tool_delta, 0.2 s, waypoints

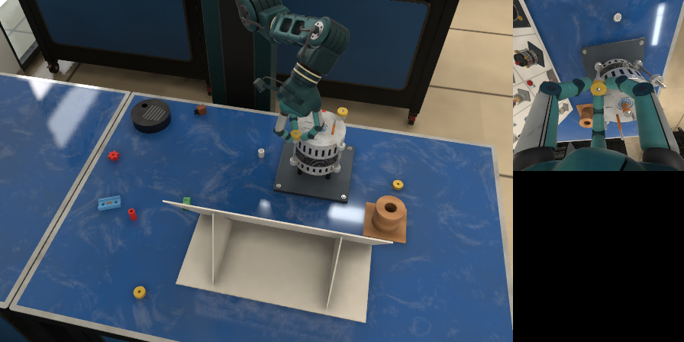R 84 805 761, 0 100 0, 78 0 63, 24, tips 0 -21 151, 18 10 152, -16 9 152. Base. Camera 981, -1 78 63, 100 1 0

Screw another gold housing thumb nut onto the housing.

R500500499500500443498t500499500i499499500m500499500
